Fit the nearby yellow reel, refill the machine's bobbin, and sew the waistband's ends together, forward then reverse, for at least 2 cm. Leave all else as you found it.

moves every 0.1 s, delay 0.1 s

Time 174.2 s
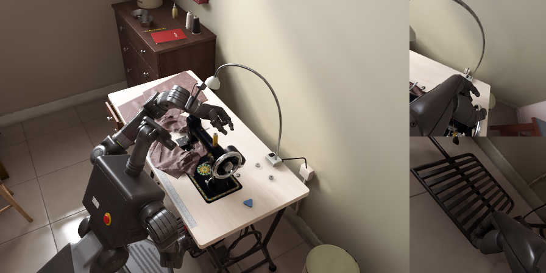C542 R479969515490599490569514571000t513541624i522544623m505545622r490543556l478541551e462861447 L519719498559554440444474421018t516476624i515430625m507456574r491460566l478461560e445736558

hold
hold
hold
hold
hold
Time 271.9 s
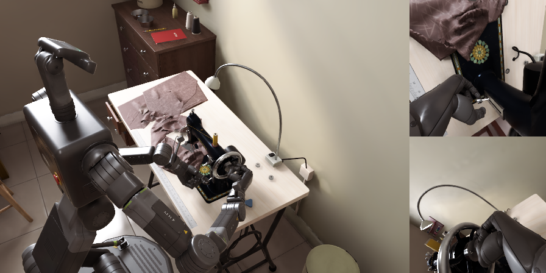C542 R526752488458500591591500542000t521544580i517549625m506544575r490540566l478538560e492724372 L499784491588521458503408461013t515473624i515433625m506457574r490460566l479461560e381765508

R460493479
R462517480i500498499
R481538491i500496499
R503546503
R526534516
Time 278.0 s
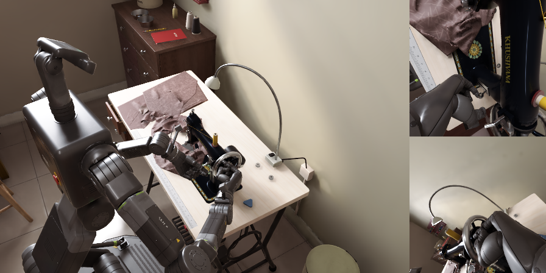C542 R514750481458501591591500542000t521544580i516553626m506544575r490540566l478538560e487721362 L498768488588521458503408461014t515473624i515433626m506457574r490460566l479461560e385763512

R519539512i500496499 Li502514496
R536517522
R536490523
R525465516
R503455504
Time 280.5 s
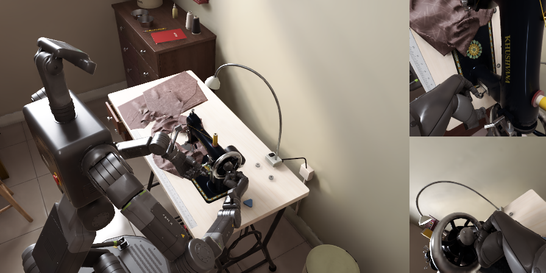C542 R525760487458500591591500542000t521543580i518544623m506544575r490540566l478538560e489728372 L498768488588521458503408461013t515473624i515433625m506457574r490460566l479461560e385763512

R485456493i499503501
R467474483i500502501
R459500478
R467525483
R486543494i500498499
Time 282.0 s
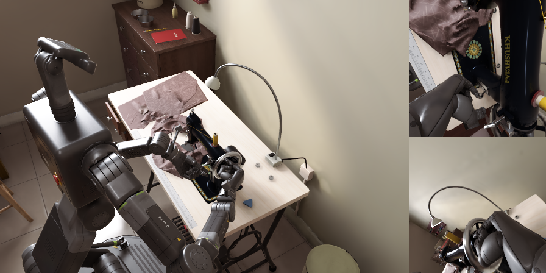C542 R515748482458501591591500542000t521544580i516555626m506544575r490540566l478538560e487721363 L498768488588521458503408461013t515473624i515433625m506457574r490460566l479461560e385763512

R507544506i501494498
R529531518i500496499
R538504523i500501500
R533477520i500501500
R515459510i499505502
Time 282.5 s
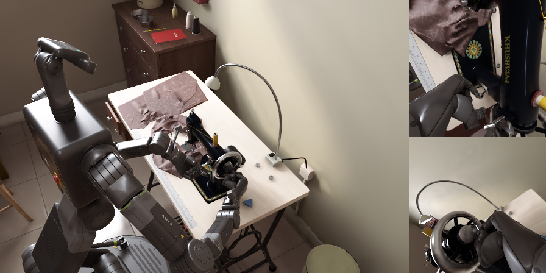C542 R524761487458500591591500542000t521544580i519541621m506544575r490540566l478538560e489729371 L498768488588521458503408461013t515473624i515433625m506457574r490460566l479461560e385763512

R492453498i499506503 Li503514497
R473465488i499505502
R466485483
R472501485
R482507491i500501500
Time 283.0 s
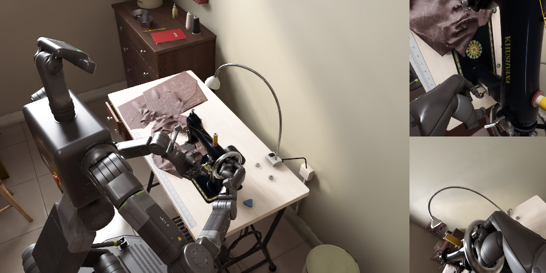C542 R517746483458501591591500542000t521544580i517550625m506544575r490540566l478538560e488721364 L498768488588521458503408461013t515473624i515433626m506457574r490460566l479461560e385763512

R490507496i501495498
R495503499i500498500
Li502514496
Ri500501501
Ri500498499
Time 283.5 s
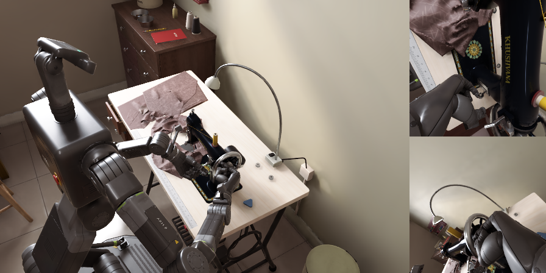C542 R513748481458501591591500542000t521544580i517549625m506544575r490540566l478538560e485721361 L498768488588521458503408461013t515473624i515433626m506457574r490460566l479461560e385763512

Li503514495
hold
R499500501
L499496502
hold
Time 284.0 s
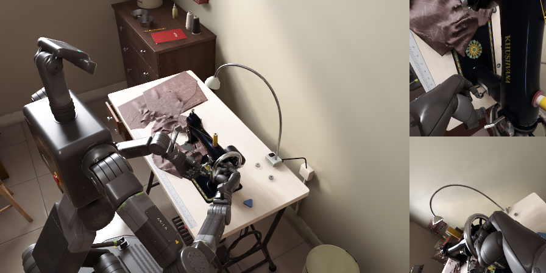C542 R514748481458500591591500542000t521544580i518546624m506544575r490540566l478538560e485721361 L498768488588521458503408461013t515473624i515434625m506457574r490460566l479461560e385763512

hold
R494509499 Li502514496
R492521498i500502501
R501536502
R515539509 Li503514497
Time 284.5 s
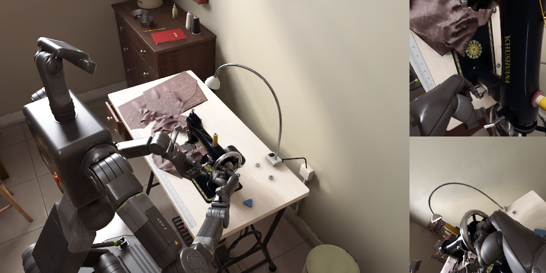C542 R512754480458500591591500542000t521544580i518546624m506544575r490540566l478538560e484723361 L498768488588521458503408461013t515473624i515433625m506457574r490460566l479461560e385763512

R531524518i499504501
R538500523i499504501
R531472519i499503501
R514456509i499506502
R488457495i499503501
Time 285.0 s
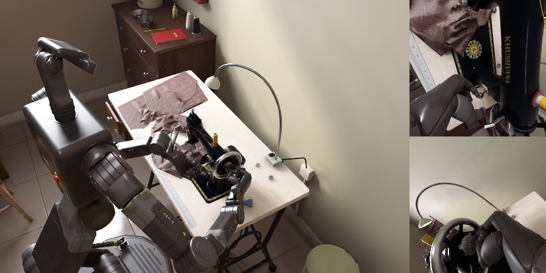C542 R526756488458500591591500542000t521544580i517546624m506544575r490540566l478538560e491728373 L498768488588521458503408461013t515473624i515433626m506457574r490460566l479461560e385763512

R468469484i499503501 Li502514496
R460497479i500501500
R464521482
R485540493i500498499
R507547505i500497499
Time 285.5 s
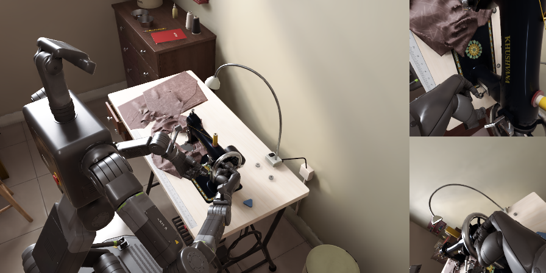C542 R513752481458500591591500542000t521544580i517551625m506544575r490540566l478538560e485722362 L498768488588521458503408461013t515473624i515433626m506457574r490460566l479461560e385763512

R529531517i499500500
R540507525i499502501
R534478521
R517459511i499503502
R491456496 Li503514496
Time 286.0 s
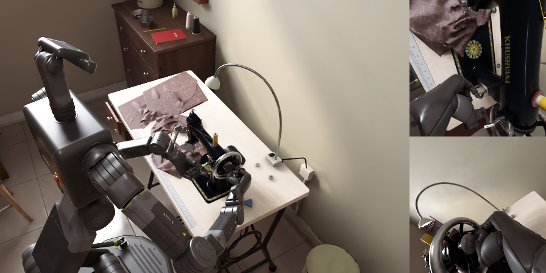C542 R526757488458500591591500542000t521544580i518546624m506544575r490540566l478538560e490728373 L498768488588521458503408461013t515473624i515433625m506457574r490460566l479461560e385763512

R471466485i500502501
R460494479
R463518481i500501500
R481539491
R503547503i499499500
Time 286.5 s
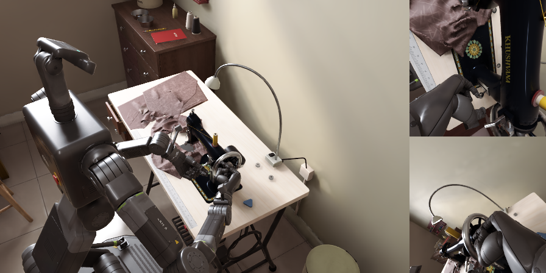C542 R513751481458501591591500542000t521544580i517551625m506544575r490540566l478538560e485722362 L498768488588521458503408461013t515473624i515433625m506457574r490460566l479461560e385763512

R526534516i499500500
R539512524i499501500
R534481522i500499500
R520462513
R495455498
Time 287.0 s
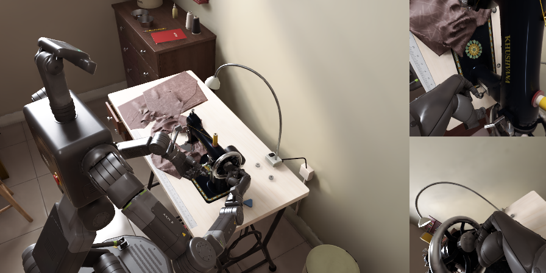C542 R526758488458500591591500542000t521544580i518544623m506544575r490540566l478538560e490728373 L498768488588521458503408461013t515473624i515434625m506457574r490460566l479461560e385763512

R474462487i499504501
R461490480i499503501
R461515480
R478537489
R499546501
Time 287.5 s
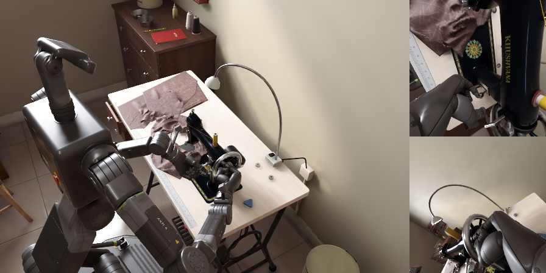C542 R513751481458501591591500542000t521544580i517551625m506544575r490540566l478538560e486722362 L498768488588521458503408461013t515473624i515433625m506457574r490460566l479461560e385763512

R522537514i500498499
R537516523
R536486522
R524465515i499503502
R500455501i499503502
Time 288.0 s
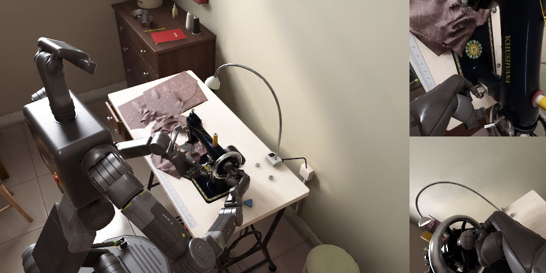C542 R526758488458500591591500542000t521544580i518545623m506544575r490540566l478538560e490729373 L498768488588521458503408461013t515473624i515433625m506457574r490460566l479461560e385763512

R477461489
R462485481i499502500
R459509479
R474534487i500496499
R495546499i501496499
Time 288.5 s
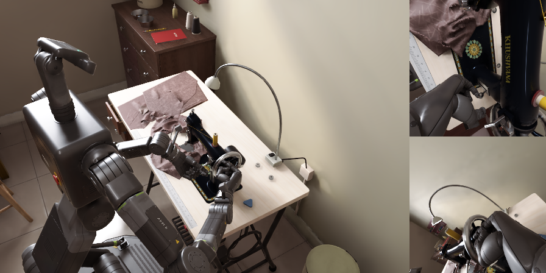C542 R513752481458500591591500542000t521544580i517549625m506544575r490540566l478538560e484724362 L498768488588521458503408461013t515473624i515433625m506457574r490460566l479461560e385763512

R520540513i500499499 Li502514496
R536521522
R537490522
R527467516i499506502
R503456503i499506502
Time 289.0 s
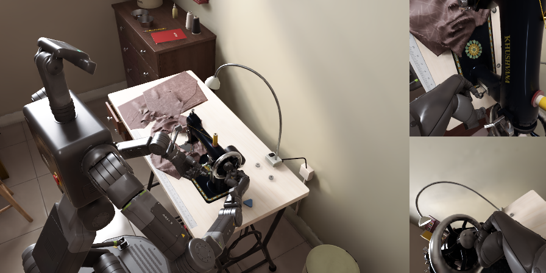C542 R525759488458500591591500542000t521543580i518544623m506544575r490540566l478538560e489729372 L498768488588521458503408461013t515473624i515433625m506457574r490460566l479461560e385763512

R481457491i499503501
R468475484i499504501
R468493484i500501500e481498477 L499497503i503513496
R476506488e484504486 L501499508
R486508493 L503502515
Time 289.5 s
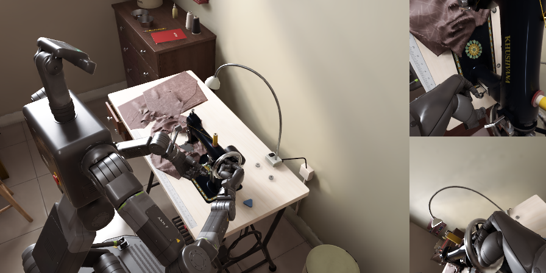C542 R516746482458501591591500542000t521544580i517548624m506544575r490540566l478538560e487722363 L498768488588521458503408461013t515473624i515434625m506457574r490460566l479461560e385763512

R497503495i499503501 L504504520
R506498494i499504501 L504505522
R513496487i500502501 L501508510
R515498479i500499500 L496514500i499497501
R513499478 L493517495i498490503
